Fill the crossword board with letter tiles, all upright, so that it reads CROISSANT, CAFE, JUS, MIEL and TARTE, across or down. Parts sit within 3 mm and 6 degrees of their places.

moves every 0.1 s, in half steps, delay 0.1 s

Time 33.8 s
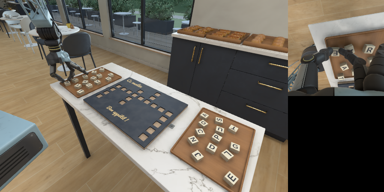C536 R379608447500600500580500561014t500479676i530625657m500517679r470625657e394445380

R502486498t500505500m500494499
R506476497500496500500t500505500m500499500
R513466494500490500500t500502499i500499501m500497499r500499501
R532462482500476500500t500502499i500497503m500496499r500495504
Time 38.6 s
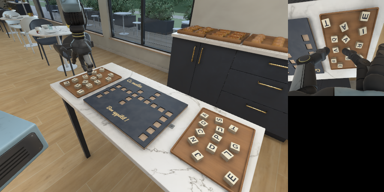C536 R417589441500600500439500579038t500468676i530624657m500530678r470625657e442436364

R435518501500574500500e431498522
R429520500500580500500e421498524
R427518502500582500500e417500522
R427518500500582500500e416502518
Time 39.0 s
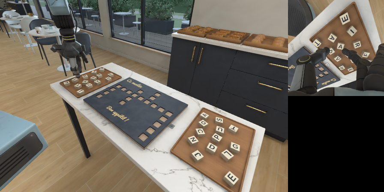C536 R404593441500600500490500599038t500468676i530624657m500530678r470625657e428436369

R425520501502582500500e416504516
R427520500502582500500e417506514
R431518501500578500500
R441514502500568500500
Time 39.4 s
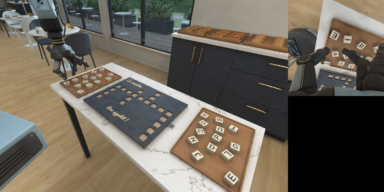C536 R388597441500600500549500587038t500468676i530624657m500530678r470625657e410437373

R454510502502554500500
R470506501502536500500
R482504499500520500500
R492502499500508500500
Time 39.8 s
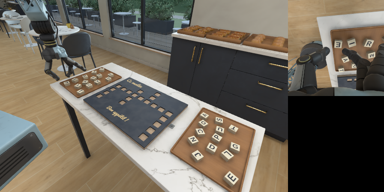C536 R379600441500600500576500565038t500468676i530624657m500530678r470625657e398438374

hold
hold
hold
R501500504
R502500510
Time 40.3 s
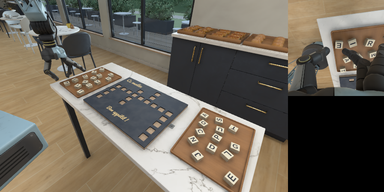C536 R378600441500600500578500563038t500468676i530624657m500530678r470625657e396438374

R501500516
R501500520
R501500518
R500500512
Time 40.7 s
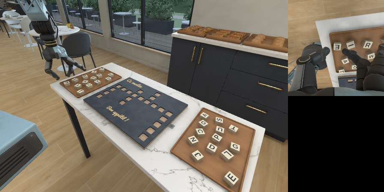C536 R378600444500600500578500563038t500468676i530624657m500530678r470625657e396440375

R499500506
hold
hold
hold
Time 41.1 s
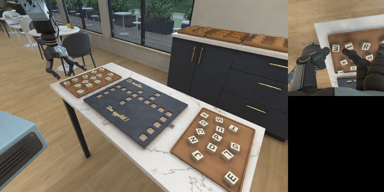C536 R378600446500600500577500563038t500468676i530624657m500530678r470625657e396440376

R500500500
R500502500500502500500
R500508500
R500514500
R500520500
R500522500
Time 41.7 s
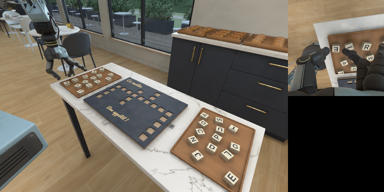C536 R378602446500600500578500563038t500468676i530624657m500530678r470625657e396441377

R502524500
R502522500t500501500m500499500
R500516500t500504500m500496500
R500508500
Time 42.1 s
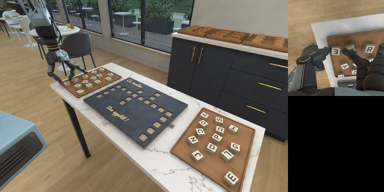C536 R379607446500600500578500563038t500468676i530624657m500530678r470625657e396444379

Rt500504500m500496500
Rt500504500m500496500
R500500498t500504500m500496500
Rt500504500m500496500
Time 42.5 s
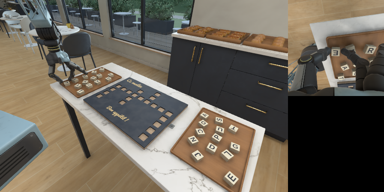C536 R378608446500600500578500563029t500473676i530624657m500525678r470625657e395445380

Rt500504500m500496500
Rt500504500m500496500
Rt500504500m500496500
R500496500t500504500m500496500
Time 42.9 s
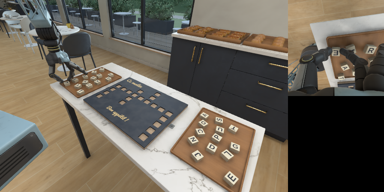C536 R378608446500600500578500563020t500477676i530624657m500521678r470625657e395445380

R500488500t500504500m500496500
R504478497500498500500t500504500m500496500
R509470494500494500500t500504500m500496500
R524464488500482500500t500504500m500496500
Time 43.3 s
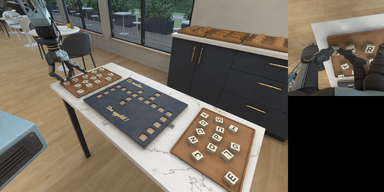C536 R379605446500600500578500563012t500481675i530624657m500516678r470625657e396443379

R545462476500466500500t500504500m500496500
R567468462498450500500t500504500m500496500
R585476453498436500500t500504500m500496500
R595486447498428500500t500504500m500495500
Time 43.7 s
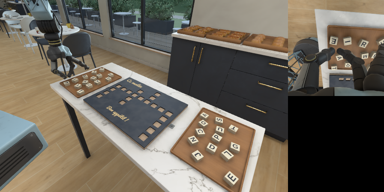C536 R387598441501600500561500579003t500486675i530624657m500512678r470625657e404437373

R594494446500428500500t500504500e594480468
R593498448500430500500t500501500m500498499r500499501
R593502448498430500500t500502499i500496503m500496498r500496504
R591504450498430500500t500502499i500495504r500494505
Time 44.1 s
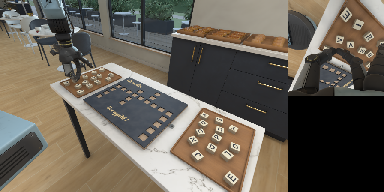C536 R407596430500600501512499599000t500488676i530624657m500509678r470625657e424432366

R591506448498432500500i500494505r500493506
R591508448498432500500i500494504m500496499r500496503
R589512450500432498500i500495504r500496503
R582514456500438498500
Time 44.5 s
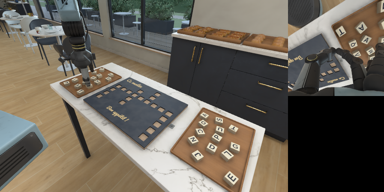C536 R424597420500600500467500594000t500488676i530619661m500509678r470619662e442431358

R569512462498448500500r500497502
R548510472498464500500i500499501
R530508483500480500500
R509502494500492500500
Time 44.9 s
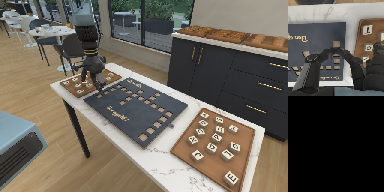C536 R442600411500600500429500570000t500488676i530615665m500508678r470615665e455432352

R502500500
R502500500500500498500
R500500500
hold
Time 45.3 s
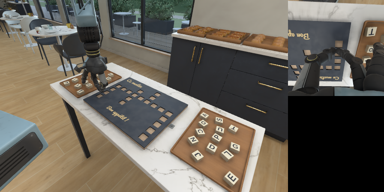C536 R443600410500600500426500567000t500488676i530615665m500508678r470614665e456432352

Rm500497499
R500496500t500496500i500503498m500503499r500503498
R498490500t500486500i500507494m500514500r500507494
R497482505t500482500i500509492m500520500r500510492
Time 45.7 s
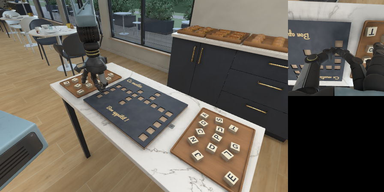C536 R443600410500600500426500567000t500488676i530615665m500509678r470615665e455432352

R494476511t500483500m500518500
R482472525m500511500
R470472540
R457474558e491508518
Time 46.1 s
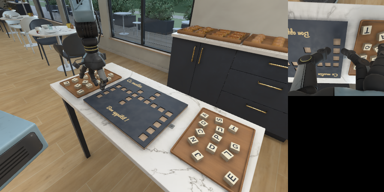C536 R441595413500600500426500567034t500471676i530624657m500528678r470624657e454430350

R449478571
R442482579
R442484579
R449488570
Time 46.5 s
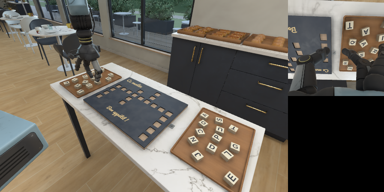C536 R431590427500600500426501568038t500468676i530624657m500529678r470625657e451433356

R460492553
R473494535
R485496521
hold
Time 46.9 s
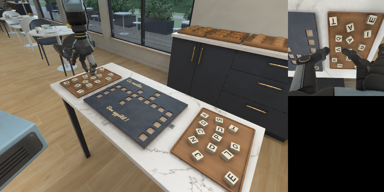C536 R422588439500600499426501567038t500468676i530624657m500529678r470625657e447436363

R498498502
hold
hold
R496502499500506500500
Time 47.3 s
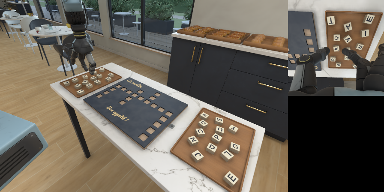C536 R421588440500600500426500567038t500468676i530624657m500529678r470625657e446436363

R488504500500516500500
R472508501500532500500
R460510501500546500500
R445514501500560500500
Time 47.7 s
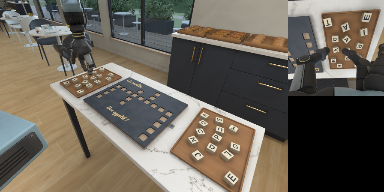C536 R418589440500600500435500576038t500468676i530624657m500529678r470625657e443436364

R435518501500572500500
R429520502500580500500
R427520502502582500500
R427518502502582500500
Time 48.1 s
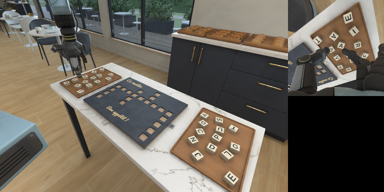C536 R407592440500600499473501596038t500468676i530624657m500529678r470625657e428436369

R427518502500582500500e426506517
R429518502500580502500
R433520501502578500500
R441514502502566500500
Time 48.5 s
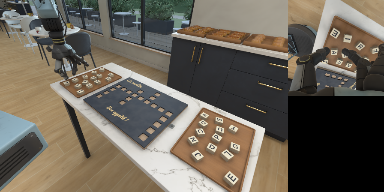C536 R390597441500600499541501591038t500468676i530624657m500529678r470625657e412437373

R452512502500552500500
R472508501500536500500
R484504499500522500500
hold
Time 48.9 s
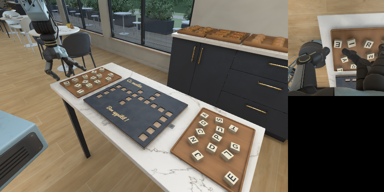C536 R380600441500600499574500567038t500468676i530624657m500529678r470625657e399438374

R498500500
hold
hold
R500500502
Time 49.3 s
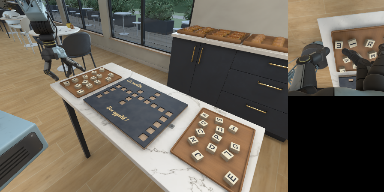C536 R378600441500600499576500564038t500468676i530624657m500529678r470625657e398439374

R501500508
R501500516
R499500520
R501500518
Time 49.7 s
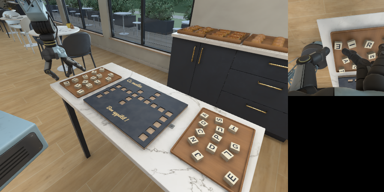C536 R378600443500600499576500565038t500468676i530624657m500529678r470625657e398439375

R500500512
R501498506502502500500
hold
hold
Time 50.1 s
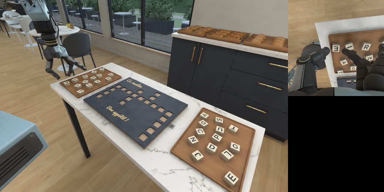C536 R378600446500600500577500564038t500468676i530624657m500529678r470625657e398441376

R500500500
hold
R500502500
R500504502
R498508502
